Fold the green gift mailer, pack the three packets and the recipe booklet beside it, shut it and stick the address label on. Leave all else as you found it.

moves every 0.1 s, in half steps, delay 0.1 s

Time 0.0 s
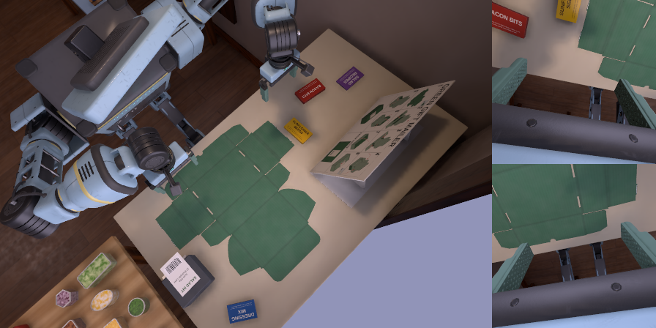C571 R434698309500600501427501431110e365657277 L508701380500600500427500431110e490648454

hold
R500496500e504506497 L500496500
R500484500e507510495 L500484500e493480501
R499470502e512506495 L500470500e491462500
R499458502498500499500e511494497 L500458500498500499500e488450501
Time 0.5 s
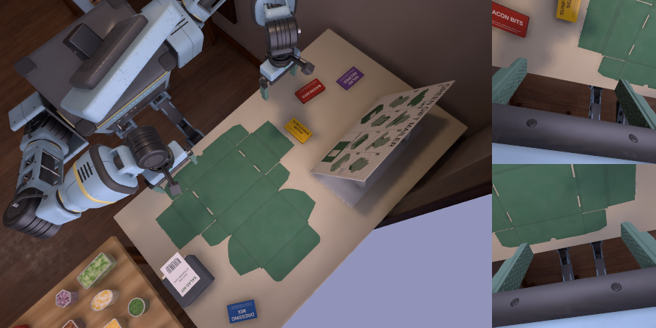C571 R434695309500600501428501431110e366658276 L508698380500600500427500431110e489646454

R499450502e511484501 L498448499e488446501
R500448500e509478505 L499446502e489448499
R500452500e504474505 L499454502e492452498
R500454500e504472505 L500456500e492452498
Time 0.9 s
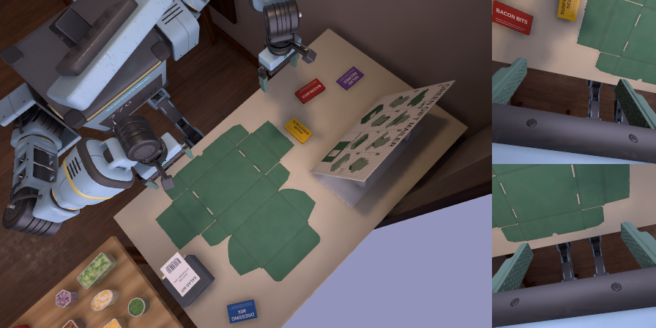C571 R434683309501600500428500431110e368655276 L508687380500600499427500431110e487635454

R500456500e502470505 L500456500e492450498
R500458500e499468506 L500456500e491450500
R499460502498500499500e499466506 L500460500499500497500e491452500
R499460502e498466508 L500460500e491452500
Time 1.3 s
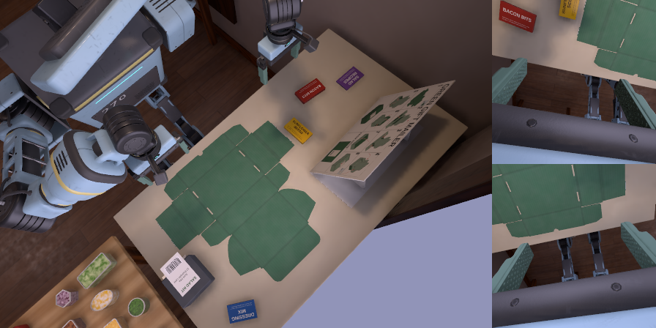C571 R434674309501600500428501431110e369648278 L508677380501600499427500431110e485624454

R499460502e498466508 L497458501500500500500e492452498
R500462500e497468510 L500460500e493452496
R501464498e497470510 L501464498e493452496
R501472498502500501500e496472512 L501474498502500501500e494454495
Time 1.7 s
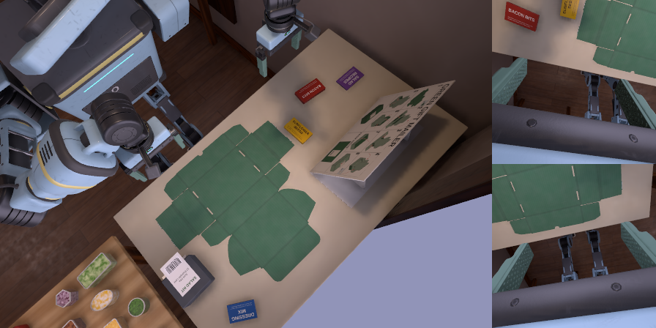C571 R434665309501600499428500431110e368641280 L508668380501600499427500431110e483613453

R501488498e497482510 L501488498e496464491
R502504496502500501500e500500504 L503502499502500501500e501484494
Re504508500 L503506499e502500496
L501500498
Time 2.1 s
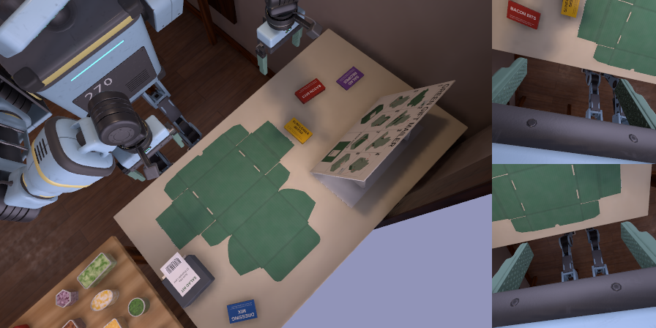C571 R434663309500600501428501431110e367637282 L508666380500600501427501431110e482606451

R499494502500500500500
R499492502
hold
L503500504
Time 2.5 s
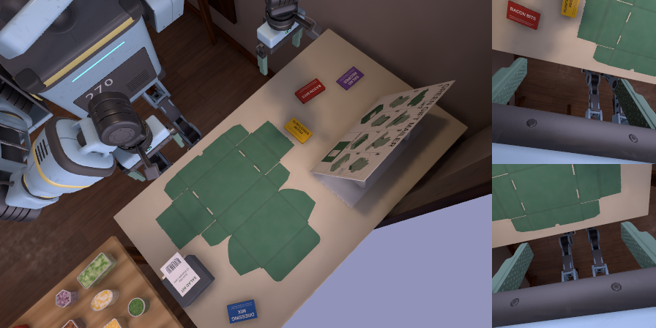C571 R434663309500600501428501431110e368638282 L508666380500600500427501431110e482606451

L506498510499496502500
L509498518497490501500
L513498527496486498500
L517500536496484498500
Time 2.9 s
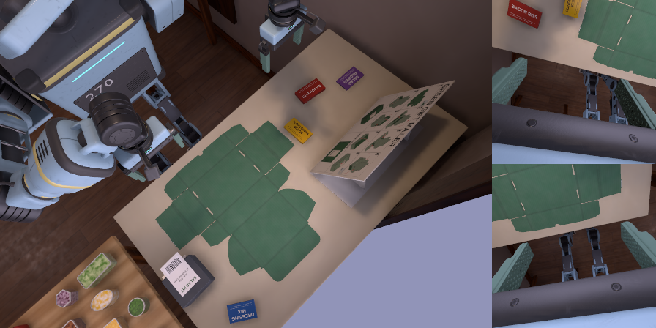C571 R434663309500600501428501431110e368638282 L510666383500600499431500428110e482607454

L519502541496480500500
L522508549495478502500e495512545
L522510554494474504500
L518514557494472504500
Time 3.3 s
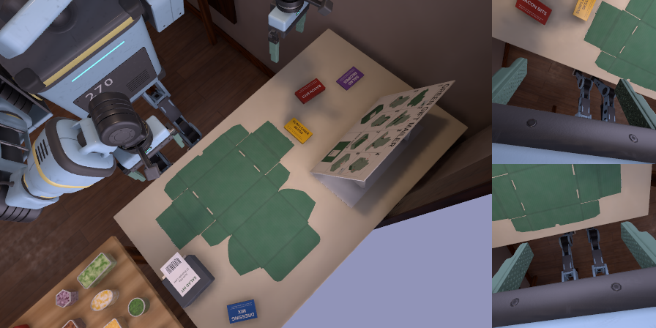C571 R434663309500600501428501431110e368638282 L514667393500600495443496418110e482610463

L515524557493470505500
L512530556492468507500e493540557
L507538553490468511500
L499544545489470512500
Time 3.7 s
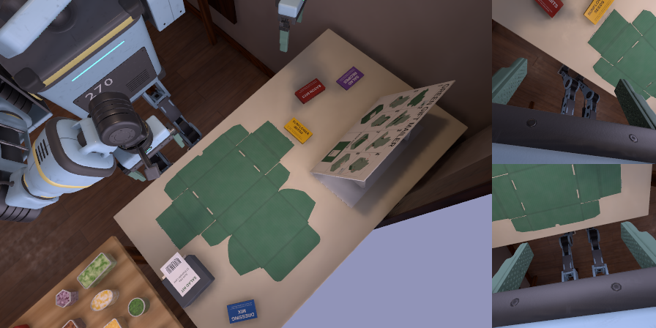C571 R434663309500600501428501431110e368638282 L517673405497599489464488407110e480618476

L493552535490472515500
L487558520490472515500
L481566511492476516500
L479574510497488514500e506574519
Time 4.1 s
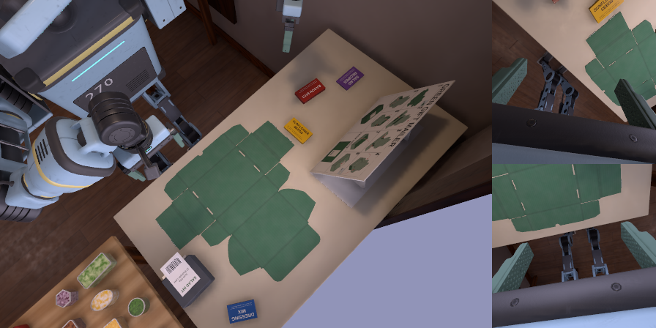C571 R434663309500600501428501431110e368638282 L514686411489597479487477404110e480634487

L478582507502498510500e509574509
L474586498504504509500e510572503
L467584485505506507500e513572493
L461582475504510506500e513574484
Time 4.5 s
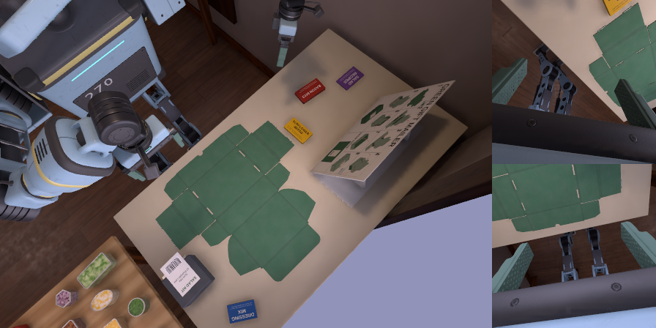C571 R434663309500600501428501431110e368637282 L509704411481596480490477403110e482650490

L457574465503514504500e517568475
L451566455504518502500e519562467
L451560448504520502500e522558457
L448554444503520499500e520552452
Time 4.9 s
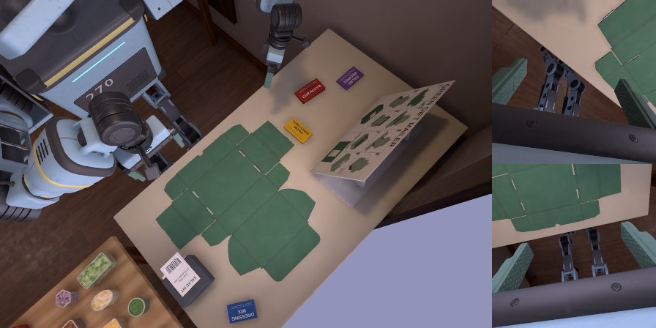C571 R434662309500600501428501431110e368638282 L499720402477596485479480404110e486665484

L446548443504522497500e521548446
L448534444503524495500e520536447
L450530445502524492500e520530443
L453524447501524489500e519522442
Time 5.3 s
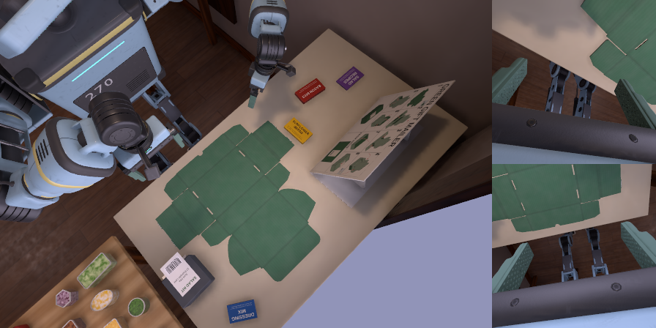C571 R434663309500600501428501431110e368638282 L487729389477597491462483409110e490676473

L456520450501524489500e517516441
L458514456501524489500e516510443
L463512463502524488500e514504446
L473512470502522488500e512500455
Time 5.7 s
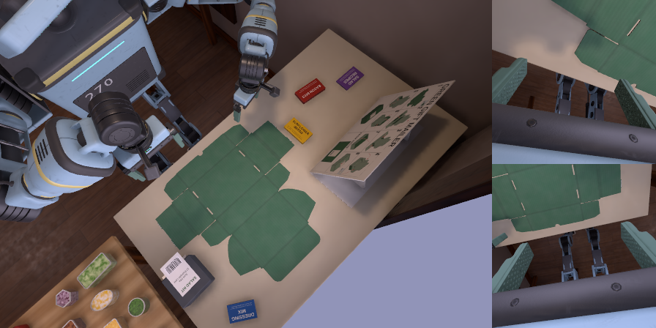C571 R434663309500600501428501431110e368638282 L478733379485599496444489418110e494680459

L479508476502520488500e509498460
L481508481501518489500e507498465
L485506486501516489500e506496471
L489506487500514491500e506496476
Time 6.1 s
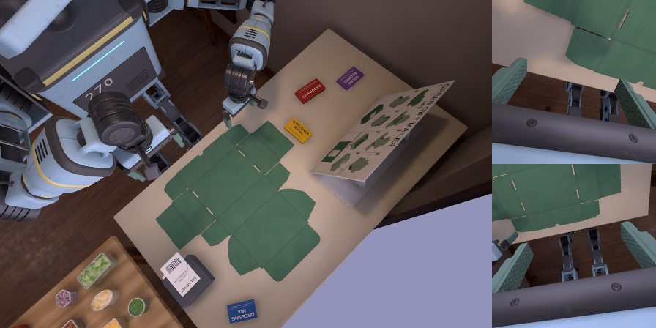C571 R434663309500600501428501431110e368638282 L473735374494600499432496427110e497679450

L491504491499510493500e504496479
L495502493501506494500e503498486
L496500495502504496500e501498489
hold
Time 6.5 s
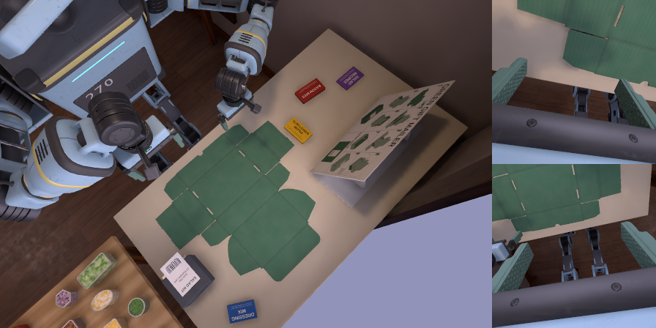C571 R434662309500600501428501431110e368638282 L472736372500600500426500432110e497679445

hold
hold
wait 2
R501500503
R504502506503502499500
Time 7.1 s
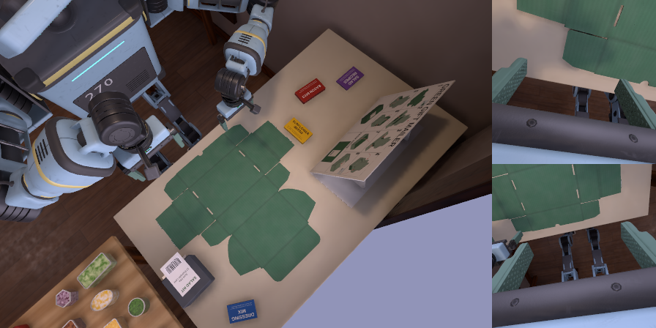C571 R434663309500600501428501431110e368638282 L472736372500600500426500432110e497679445

R505504512508504497500
R507506517511506497500
R508508524513508496500e499504497
R511510531516510495500e493500496
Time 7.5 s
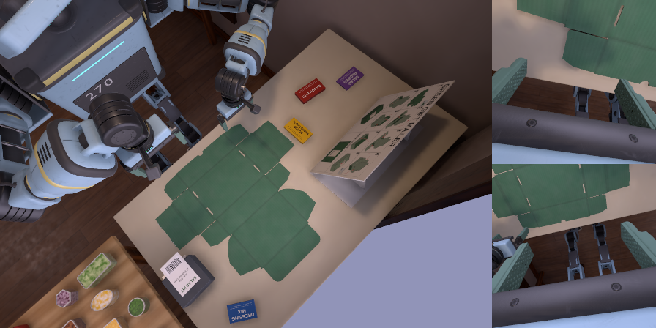C571 R435664312502600507425506434110e368639282 L472736372500600500426500432110e498679445

R513508536521512495500e497508496
R512506542525514495500e497510496
R514510548530518495500e496514494 L500502500
R515502553533520497500e494512495
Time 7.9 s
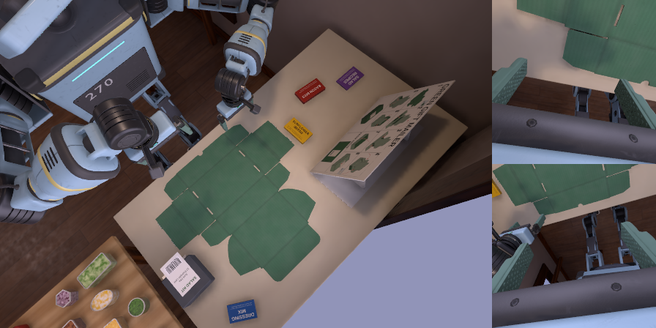C571 R438665321507597523419519444110e368640281 L472736372500600500426500432110e498679445

R515502557537522499500e498518495
R516492560541526499500e490512493
R515490562546528503500e493518492
R516480565548530507500e494518495
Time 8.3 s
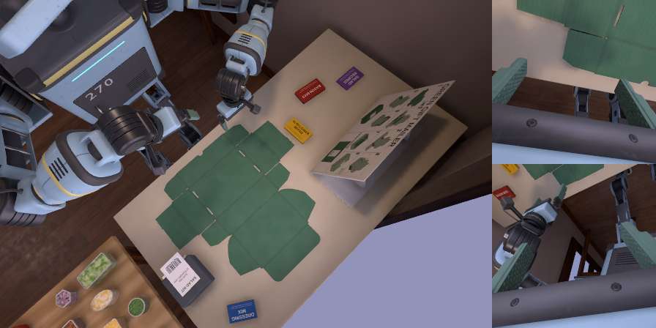C571 R441665333514586548411533468110e366643280 L472736372500600500426500432110e497679445

R518476566553534511500e495522493
R518464561558536514500e490520493
R519464555560536519500e491526491
R523452548564538524500e490522493
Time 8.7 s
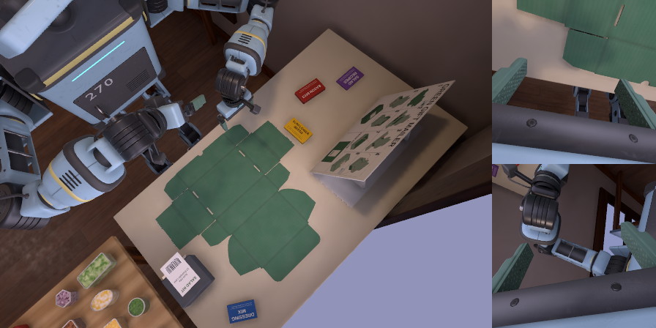C571 R445658347523563574404528505110e365647278 L472736372500600500426500432110e497679445

R525452540568538530500e490526493
R528444528569538536500e490524493
R533446515571538541500e490528493
R538448501575538546500e488528494
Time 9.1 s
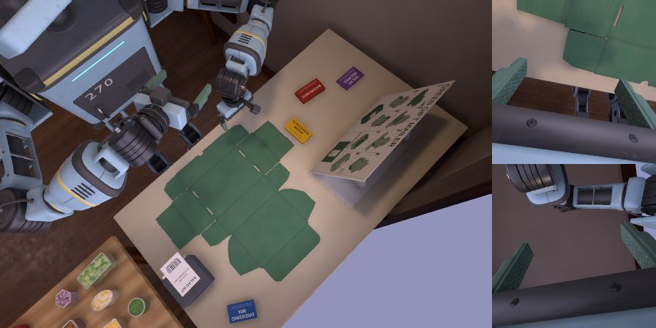C571 R451647355536528589409491539110e363652277 L472736372500600500426500432110e498679445

R540450487579538547500e488526494
R543462473579536552500e488530494
R546474459582534556500e488530494
R547484448583534556500
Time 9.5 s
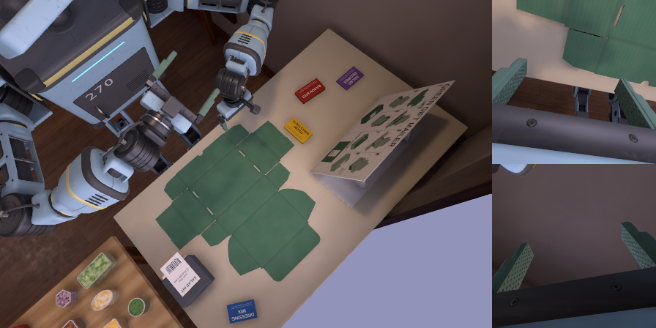C571 R460637351557494582436434539110e361658275 L472736372500600500426500432110e498679445

R551506436584534559500
R547520430583532561500
R543540425583532561500
R537558424584534559500
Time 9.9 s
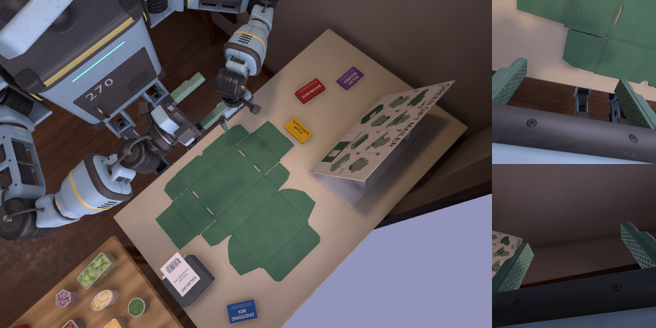C571 R471639337581481556481402494110e358663274 L472736372500600500426500432110e498679445

R528576424582534560500
R516592430580534559500e485520499
R505606433578538558500e485520499
R494614443574538558500e488522498
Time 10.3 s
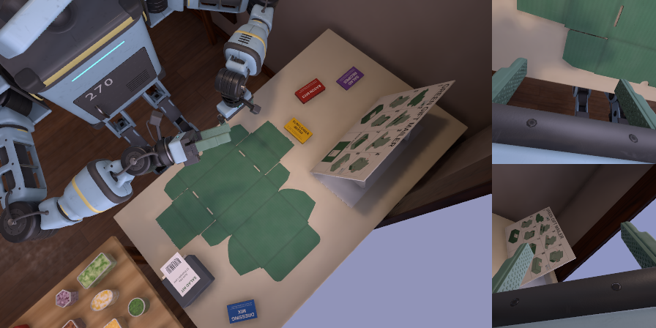C571 R476657321597498524515424436110e355669274 L472736372500600500426500432110e498679445

R480626451571540559500e488522498
R466624462566542556500e487518500
R453624469559542555500e487516500
R441624479556542553500e487516500
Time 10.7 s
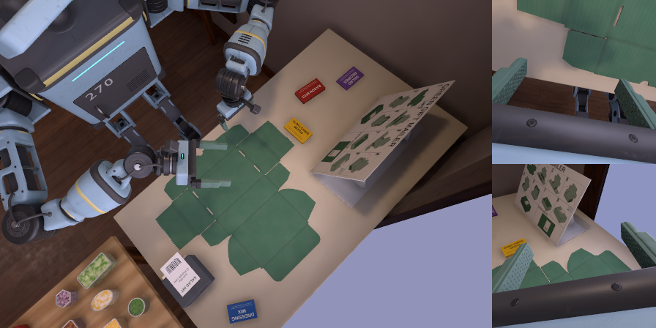C571 R471684311594535503512475404110e352674274 L472736372500600500426500432110e498679445

R432618488551542553500e487518500
R424606495543540552500e488514501
R419598501539538551500e489514499
R414586505533538549500e491512500
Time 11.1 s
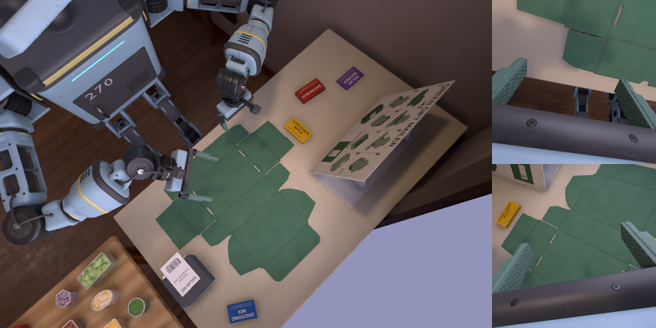C571 R455710308572569496483511402110e348678274 L472736372500600500426500432110e497679445

R412576509527536548500
R414564510522532545500
R415554512517530540500
R419544512514528539500
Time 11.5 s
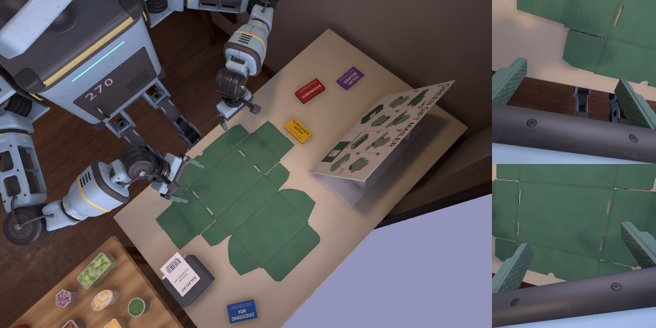C571 R436726310542590497453519414110e346681274 L472736372500600500426500432110e498679445

R427536512511524535500
R434528511509520531500
R441522510506518528500
R446516508505516525500
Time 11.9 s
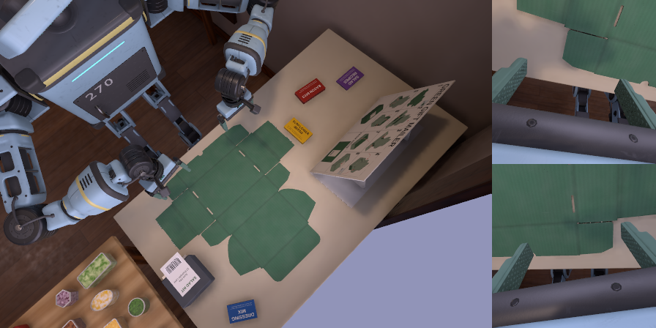C571 R420733313518598498434511425110e344683274 L472736372500600500426500432110e498679445

R454512506502512521500
R466508505502508517500
R475504505503506513500
R483502502501504507500
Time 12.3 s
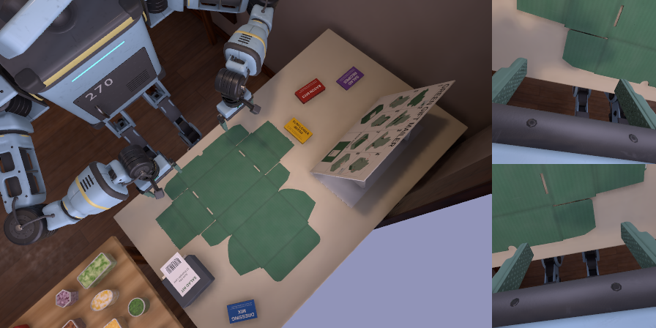C571 R410736314503600500427502432110e343684274 L472736372500600500426500432110e498679445

R491502500500502504500
hold
hold
R500518500500500500478 L500520500500502500478
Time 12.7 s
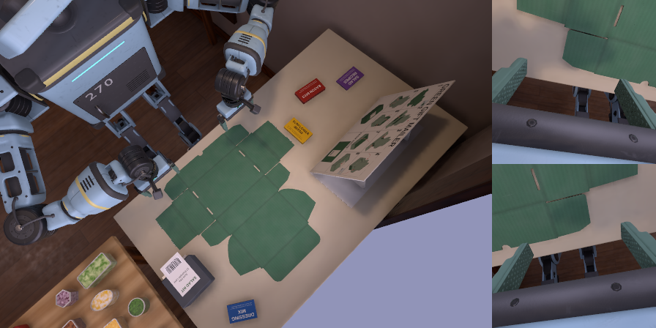C571 R409736314500600500426500433110e343684274 L472736372500600500426500432110e498679445

R498538499500500500460 L501538498500502500460
R498546499500500500460 L499546497500500500460
R499544497498500499460 L500544496498500499460
R498546499500500500467 L499544497498500499467
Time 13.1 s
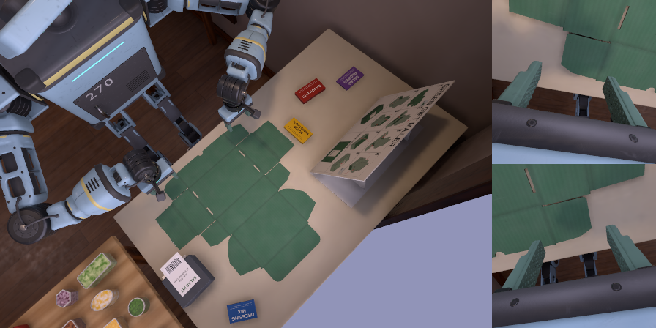C571 R409744314500600500426500433070e342687275 L472744371500600500426500433070e497682444

R498546499500500500460 L499544497500500500460
R499544497 L501544498
R499544497500500500466 L501544498500502500466
R498544499 L499544497
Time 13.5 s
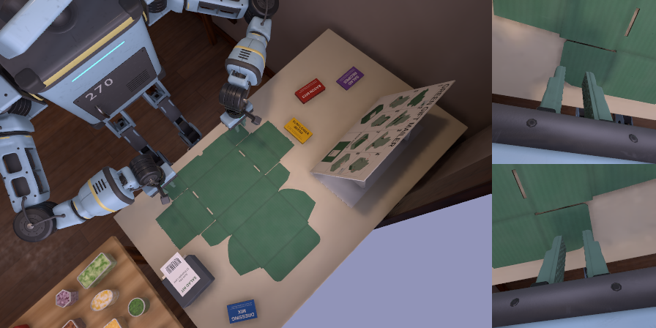C571 R408754314500600500426500433016e341692277 L472754371500600500426500433016e495686444

R498542499 L499544497
R498532499 L501532498
R498520499 L500520500e499502497
R500514500 L500514500
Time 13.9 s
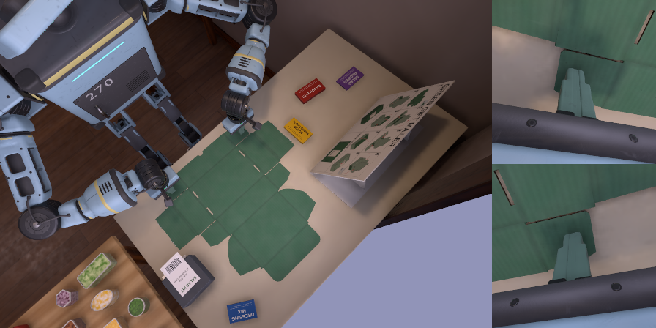C571 R408762313500600500426500433000e340696279 L472762370500600500425500434000e494690443

R500514500 L500512500
L500512500
R500514500500498500500
hold
R500514500500500500500
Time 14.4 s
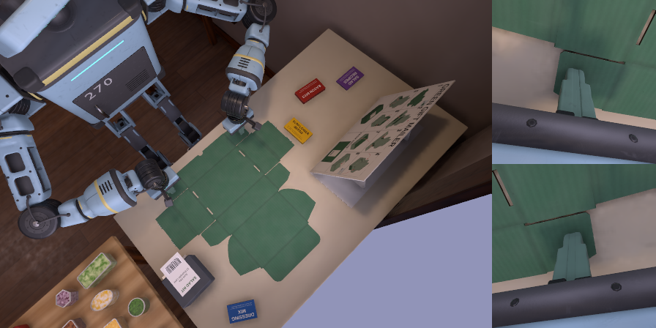C571 R408762313500600500426500432000e340696279 L472763370500600500425500434000e494690442

hold
R498512504 L498510504
R488510519 L488510519
R476508537e496506503 L477508536
R470508550 L470506550
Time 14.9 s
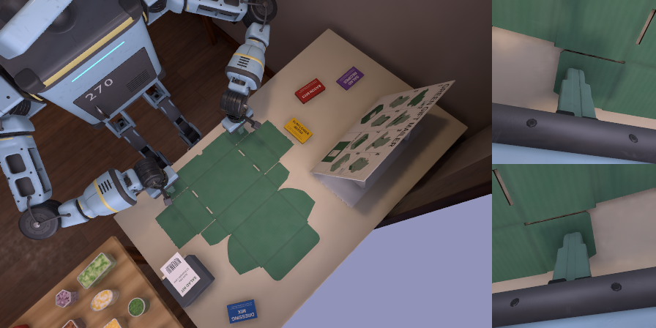C571 R407762315501600499426500433000e339697279 L471763372501600499425500434000e494690443

R472506546 L470506550
R480504530 L482504531
hold
R498496504 L498496504
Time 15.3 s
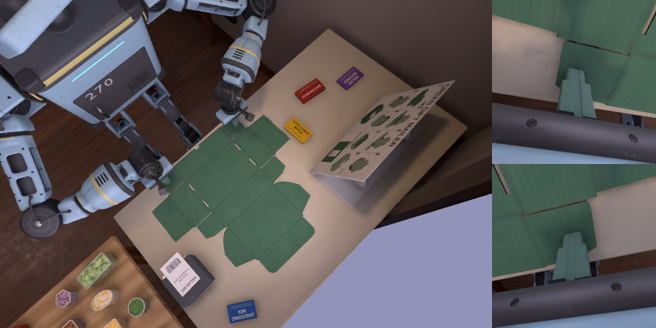C571 R402762323501600499426500433000e339698280 L466763379500600500425500434000e493689449

R496486498 L502486505
R487468486 L515470514
R475460478 L525460522
R481474484 L519472516
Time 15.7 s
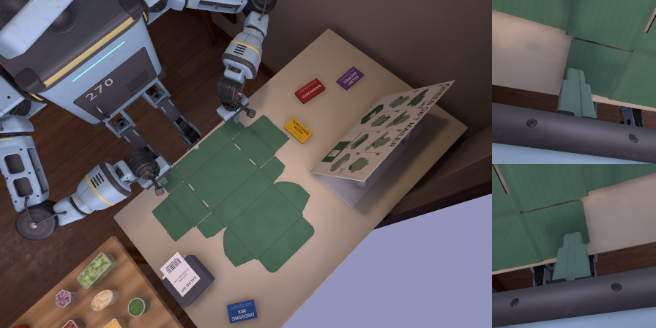C571 R400758321500600500426500433000e337697278 L468758381500600500425500434000e494687452

hold
hold
hold
R491504478500502500500 L519504503
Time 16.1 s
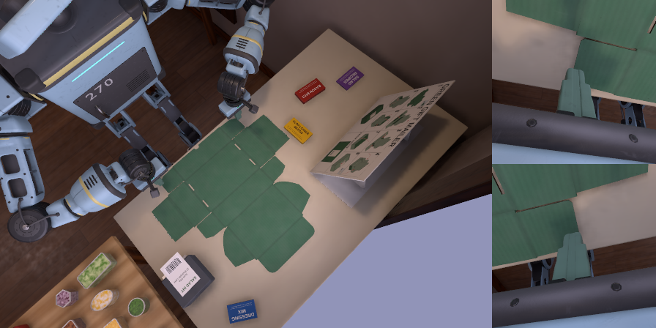C571 R399756319500600500426500432000e334694277 L470756383500600500425500434000e494684455

R484510458 L536512505
R487524469500502500500 L525524504
R495538488 L510536503
R498536499 L502536501
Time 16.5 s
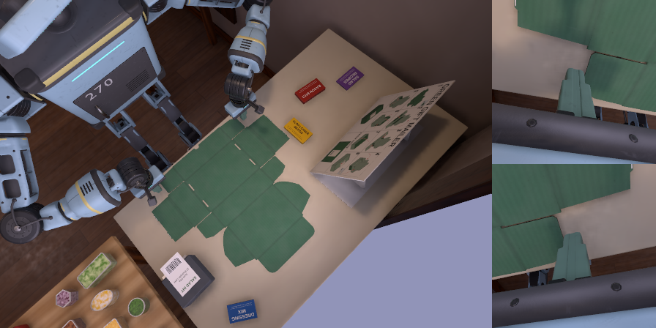C571 R396759313500600500425500434000e329694276 L474759383500600500425500434000e494684456

R500526500e503504504 L500528500e500504496
R499514502 L500516500
R500508500 L500508500
hold
